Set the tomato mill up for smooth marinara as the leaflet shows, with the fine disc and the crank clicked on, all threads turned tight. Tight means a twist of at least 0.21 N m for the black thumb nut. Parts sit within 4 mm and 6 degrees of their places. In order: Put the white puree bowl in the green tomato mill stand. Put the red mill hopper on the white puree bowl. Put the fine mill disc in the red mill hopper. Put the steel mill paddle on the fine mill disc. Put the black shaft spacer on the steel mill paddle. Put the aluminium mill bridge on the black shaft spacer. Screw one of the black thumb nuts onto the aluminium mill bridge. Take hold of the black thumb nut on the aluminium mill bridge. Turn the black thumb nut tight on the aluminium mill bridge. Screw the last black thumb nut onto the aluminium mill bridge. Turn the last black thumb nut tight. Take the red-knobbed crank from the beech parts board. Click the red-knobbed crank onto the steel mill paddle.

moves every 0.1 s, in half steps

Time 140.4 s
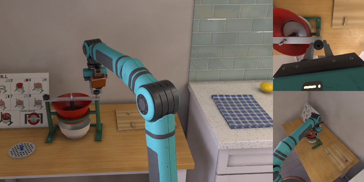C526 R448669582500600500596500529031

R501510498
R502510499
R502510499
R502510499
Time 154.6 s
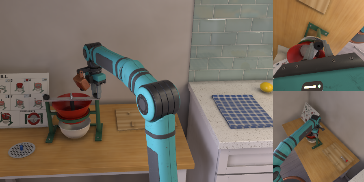C526 R448674582500600500560500420030

R501498498500650500500
R501498498499650502500
R500498500500648502500
R500498500500648502500
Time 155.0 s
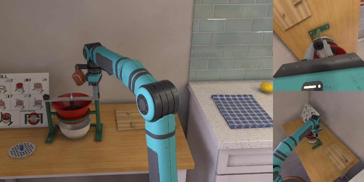C526 R449674581500600500492500400030

R500498500500650500500
R500498500500650500500
R500498500500650500500
R500498500501650501500
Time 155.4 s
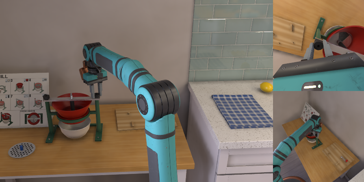C526 R448674581500600500415500448030

R502498501502650501500
R502498501502650501500
R502498500500650500500
R502498500500650500500
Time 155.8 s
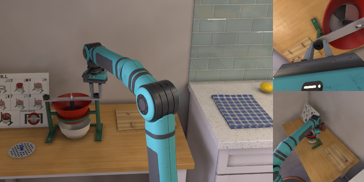C526 R448674581500600500404500528030

R502498499500650500500
R502498499500648500500
R503498500500648500500
R503498500500650500500
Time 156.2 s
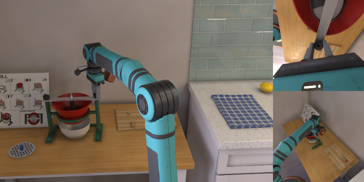C526 R448674581500600500456500590030

R503498499500650500500
R502498500500650500500
R502498500500650500500
R502498500500634500500
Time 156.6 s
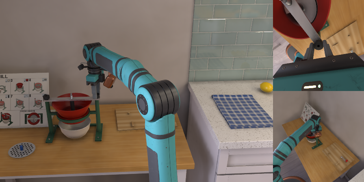C526 R448674582500600500538500593030

R502498499500556500500
R502498499500466500510
R502496499500394500500
R502496499500360500500
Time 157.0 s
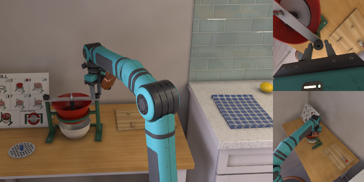C526 R448674582500600500544500590040

R504496498500352500500
R503498497500350500500
R502498498500350500500
R500498498502350500500
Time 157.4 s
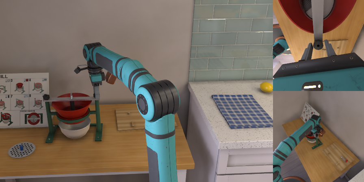C526 R448674582500600500464500593040

R501498498502350501500
R501498498502352501500
R503496497500352500500
R502496499500350500500
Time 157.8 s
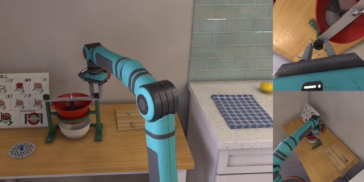C526 R448674582500600500407500536040

R502496499500350500500
R502498500500350500500
R502498498500350500500
R502498499500350500500
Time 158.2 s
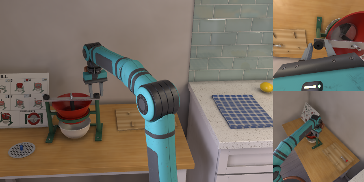C526 R448674582500600500411500454040

R504498497500350500500
R503498497500352500500
R502498499500352500500
R502496499500352500500
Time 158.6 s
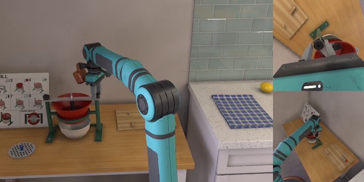C526 R448674581500600500474500403040

R502496499500350500500
R502496498500350500500
R502498498500350500500
R501498498500350500500
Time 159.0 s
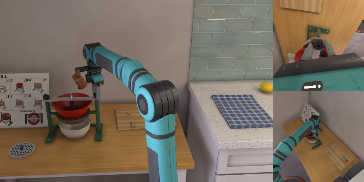C526 R448674582500600501554501416040

R501498498500350500500
R501498499499350499500
R502498499499352498500
R502498499499360498500
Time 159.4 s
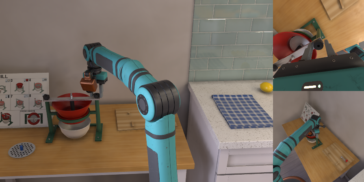C526 R448674582500600500599500484040

R502498498500398500500
R502496498500442500500
hold
hold
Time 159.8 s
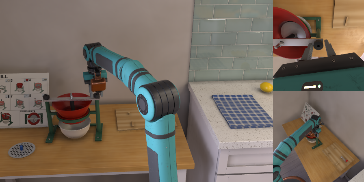C526 R448674582500600500596500529040

hold
hold
R502498499500546500485
R502498499500592500500
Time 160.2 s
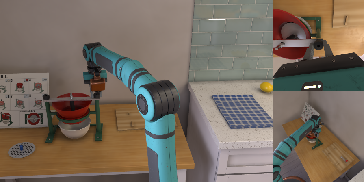C526 R448674582500600500598500519030

R502498499500632500500
R502498498500646500500
R502498498500650502493
R501498498501650502504
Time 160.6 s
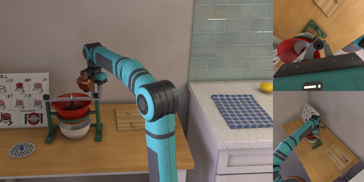C526 R448674582500600500582500443030

R502498499501650502500
R502498499501650502500
R501498498502650501500
R501498498500650500500
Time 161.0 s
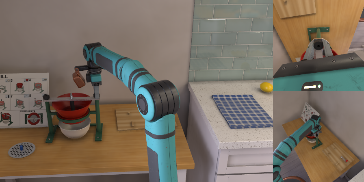C526 R449674582500600500513500401030

R500498500500650500500
R500498500500650500500
R500498500500650500500
R500498500501648502500
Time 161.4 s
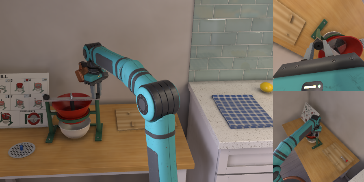C526 R449674581500600500435500424030

R500498500501648502500
R501498501501650501500
R502498501502650501500
R502498501502650501500
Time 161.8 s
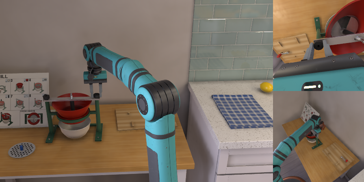C526 R448674581500600500400500497030

R502498500502650500500
R502498500502650500500
R502498501500650500500
R503498501500650500500
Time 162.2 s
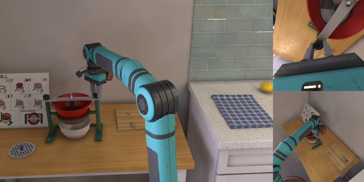C526 R448674581500600500424500565030

R503498500500650500500
R503498500500650500500
R503498499500648500500
R504498501500648500500
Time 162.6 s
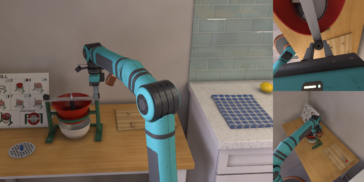C526 R448674582500600500507500600030

R504498500500648500500
R504498499500634500500
R504498498500558500500
R503498498500468500510
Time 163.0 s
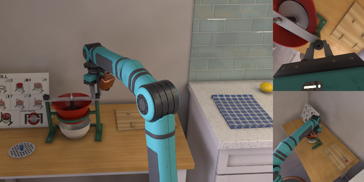C526 R448674582500600500563500578030

R503498497500394500500
R502498499500360500500
R502496499500352500500
R502496499500350500500
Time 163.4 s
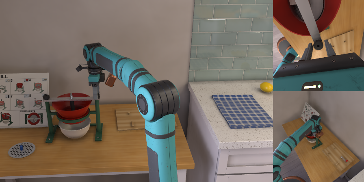C526 R448674582500600500495500600040

R502496498502350500500
R502498498502350500500
R501498498502350501500
R501498498500350500500
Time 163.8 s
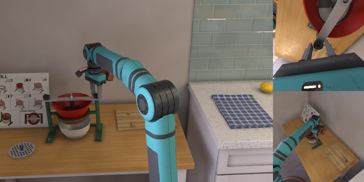C526 R448674582500600500422500563040

R501498499500350500500
R502498499502350499500
R503496497502352499500
R502496498500352500500
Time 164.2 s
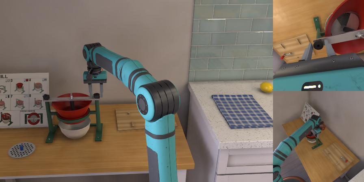C526 R448674582500600500401500484040

R502496498500352500500
R502498499500350500500
R503498499500350500500
R503498497500350500500
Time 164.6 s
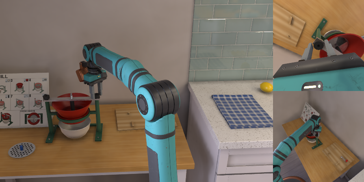C526 R448674582500600500445500416040

R502498499500350500500
R502498499500350500500
R502496499500350500500
R502496498500352500500
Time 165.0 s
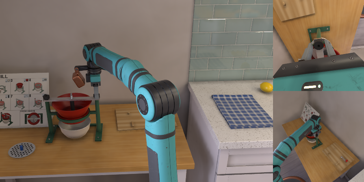C526 R448674582500600501516501401040

R502498498500352500500
R501498498500358500500
R501498498500396500500
hold
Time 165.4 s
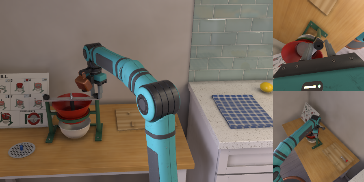C526 R448674582500600501581501441040

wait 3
R502498499500500500500
hold
hold
R502498499500546500485
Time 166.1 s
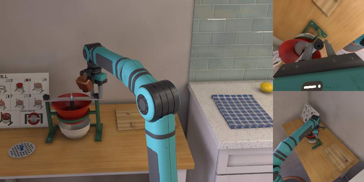C526 R448674582500600500586500448040

R502496499500592500500
R502496499500632500500
R501496499500646500500
R501496498500650500500
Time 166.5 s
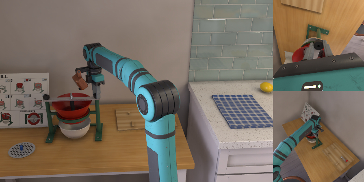C526 R449674582500600500543500410030

R501496498499650502493
R500496498500650502504
R500496500500650502500
R500496500500650502500
